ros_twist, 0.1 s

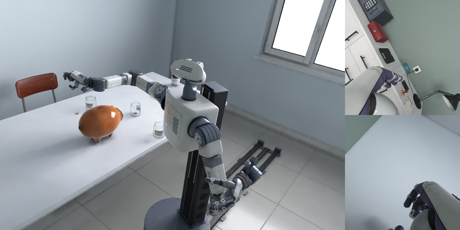R 554 -577 370, 51 -60 -62, 40 -47 79, 21, tips 16 22 107, 17 72 108, 6 43 74, -10 40 66, -21 39 59. L 274 538 369, 93 -38 3, -38 -91 19, 96, tips 15 12 123, 21 -106 124, 4 -106 125, -13 -107 122, -28 -104 102. Base. Camera 845 1130 1119, -46 -74 -48, -87 48 10

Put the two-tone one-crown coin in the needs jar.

right_twist: {linear: {x: 0.000, y: 0.000, z: 0.000}, angular: {x: 0.00, y: 0.00, z: 0.00}}
right_gripper: {position: 0.021}
right_thumb: {thumb_x: 0.000, thumb_y: 0.000, thumb_z: 0.000}
right_index: {index_x: 0.000, index_y: 0.000, index_z: 0.000}
right_middle: {middle_x: 0.000, middle_y: 0.000, middle_z: 0.000}
right_ring: {ring_x: 0.000, ring_y: 0.000, ring_z: 0.000}
right_little: {little_x: 0.000, little_y: 0.000, little_z: 0.000}
left_twist: {linear: {x: 0.000, y: 0.000, z: 0.000}, angular: {x: 0.00, y: 0.00, z: 0.00}}
left_gripper: {position: 0.096}
left_thumb: {thumb_x: 0.000, thumb_y: 0.000, thumb_z: 0.000}
left_index: {index_x: 0.000, index_y: 0.000, index_z: 0.000}
left_middle: {middle_x: 0.000, middle_y: 0.000, middle_z: 0.000}
left_ring: {ring_x: 0.000, ring_y: 0.000, ring_z: 0.000}
left_little: {little_x: 0.000, little_y: 0.000, little_z: 0.000}
cmd_vel: {linear: {x: 0.104, y: 0.035}, angular: {z: 0.08}}
